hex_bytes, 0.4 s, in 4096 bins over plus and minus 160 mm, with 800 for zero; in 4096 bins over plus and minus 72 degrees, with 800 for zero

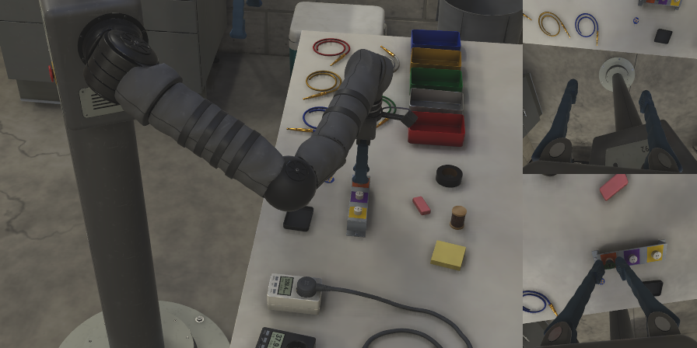R 200 1189 1427, 0 100 -4, -14 -4 -99, 23. L -45 904 1606, 0 100 0, -23 0 -97, 124. Camera 1250, -1 64 77, 100 1 0

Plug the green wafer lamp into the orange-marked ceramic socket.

7FF8047D8800800800B6C800801800800800800000
